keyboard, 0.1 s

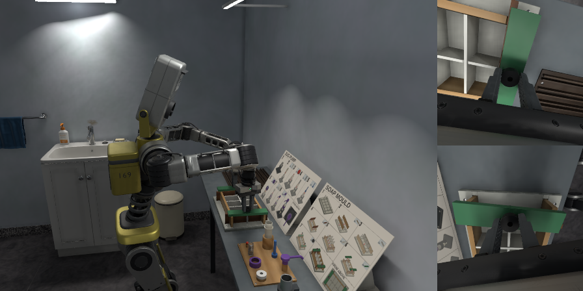R 133 722 1373, 0 100 0, -90 0 -44, 28. L 85 722 1647, 0 100 0, -17 0 99, 29. Base. Camera 1620, 0 29 96, 100 0 0

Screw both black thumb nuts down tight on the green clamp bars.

R> e3 x28 L> e3 x29
